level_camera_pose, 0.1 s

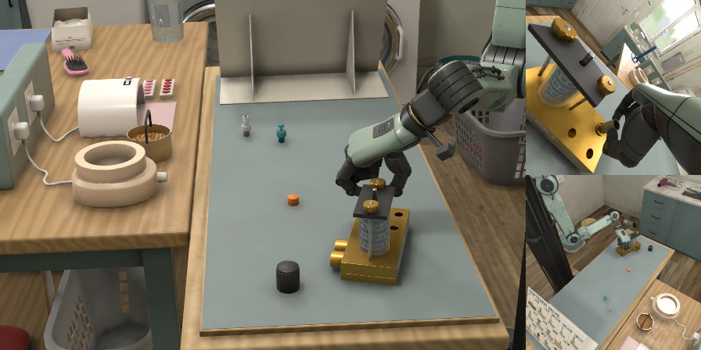R 167 728 1389, -1 97 25, -99 -4 13, 7, tips 22 37 128, 24 71 131, 8 54 76, -14 51 68. Base. Camera 808, -1 44 90, 100 3 0
R542682597499597525401496513007t500500500i500500500m500500500r500500500 B500500500

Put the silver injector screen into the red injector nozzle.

R542683597498597525401495513000t500504498i501494497
